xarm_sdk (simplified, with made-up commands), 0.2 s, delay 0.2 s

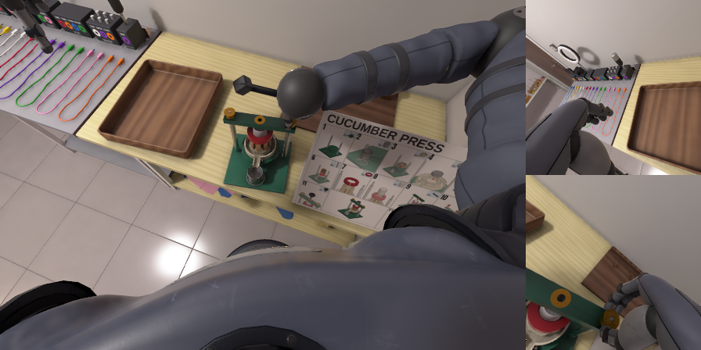R 437 -153 211, 0 0 -100, 89 -46 0, 20, tips 15 28 124, 24 62 125, 6 64 125, -10 42 56, -22 42 51. L 552 270 431, 1 0 -100, -97 -26 -1, 96, tips 15 12 123, 21 -106 124, 4 -106 125, -13 -107 122, -28 -104 102. Base. Head -12 66. Camera 109 -12 657, 40 -9 -91, -21 -98 0
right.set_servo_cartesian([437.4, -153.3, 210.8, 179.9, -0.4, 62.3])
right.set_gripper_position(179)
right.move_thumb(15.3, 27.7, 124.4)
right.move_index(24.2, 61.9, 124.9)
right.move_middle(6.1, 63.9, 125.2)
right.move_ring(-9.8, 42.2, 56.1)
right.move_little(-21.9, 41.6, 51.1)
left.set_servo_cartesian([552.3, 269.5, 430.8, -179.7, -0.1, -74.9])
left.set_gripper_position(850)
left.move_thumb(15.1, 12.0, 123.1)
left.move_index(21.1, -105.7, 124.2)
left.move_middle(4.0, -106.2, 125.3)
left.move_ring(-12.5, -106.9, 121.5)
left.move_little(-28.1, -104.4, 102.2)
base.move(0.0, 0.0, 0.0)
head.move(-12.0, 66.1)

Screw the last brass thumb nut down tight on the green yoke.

right.set_servo_cartesian([436.9, -154.4, 210.9, 179.9, -0.2, 59.5])
right.set_gripper_position(45)
right.move_thumb(18.3, 48.8, 118.3)
right.move_index(21.7, 52.5, 122.1)
right.move_middle(5.7, 52.9, 120.9)
right.move_ring(-9.9, 42.5, 56.0)
right.move_little(-21.5, 41.6, 51.1)
left.set_servo_cartesian([551.6, 269.1, 430.3, -179.7, -0.1, -74.9])
